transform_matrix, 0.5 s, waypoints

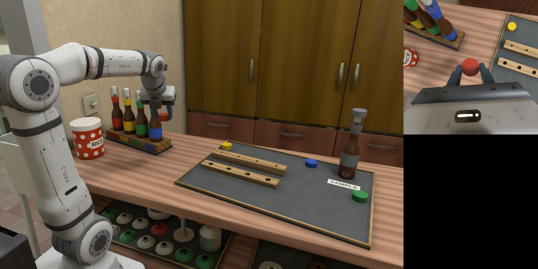R 483 2 1350, 48 13 -87, 26 -96 0, 42. Base. Camera -335 -500 1662, 85 37 -38, 39 -92 -1
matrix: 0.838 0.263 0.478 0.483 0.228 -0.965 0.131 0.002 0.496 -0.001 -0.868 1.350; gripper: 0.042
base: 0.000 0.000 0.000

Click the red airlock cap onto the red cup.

matrix: 0.799 0.399 0.450 0.549 0.341 -0.917 0.207 0.189 0.495 -0.012 -0.869 1.396; gripper: 0.032
